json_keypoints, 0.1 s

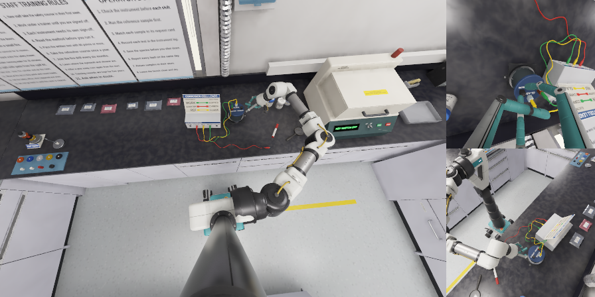R 661 -308 189, 26 34 -90, 40 82 42, 46, tips 0 54 155, 15 8 199, -15 9 199. Base. Camera 34 -20 1110, 36 -5 -93, -16 -99 -1
{"arm": {"points": [629.8, -349.0, 297.2, 647.5, -335.4, 174.8, 674.0, -281.3, 202.6], "thumb": [0.0, 53.6, 154.6], "index": [15.4, 8.4, 199.5], "middle": [-15.4, 8.7, 199.3]}, "base": [0.0, 0.0, 0.000]}

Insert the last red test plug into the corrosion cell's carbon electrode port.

{"arm": {"points": [579.7, -351.1, 292.6, 587.0, -359.6, 168.6, 612.1, -299.9, 183.8], "thumb": [0.0, 53.7, 154.5], "index": [15.9, 8.4, 199.6], "middle": [-15.3, 8.7, 199.3]}}
